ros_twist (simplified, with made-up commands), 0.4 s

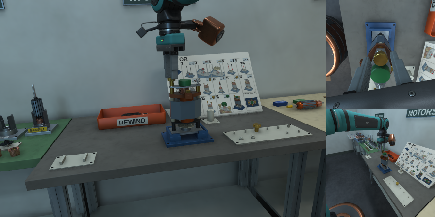R 705 42 225, 0 0 -100, 100 -8 0, 34. Base. Camera 110 379 313, 86 -43 -28, -47 -88 -6

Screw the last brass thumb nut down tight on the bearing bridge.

twist: {linear: {x: -0.047, y: -0.107, z: 0.092}, angular: {x: -0.01, y: 0.01, z: 0.67}}
gripper: {position: 0.034}
cmd_vel: {linear: {x: 0.000, y: 0.000}, angular: {z: 0.000}}
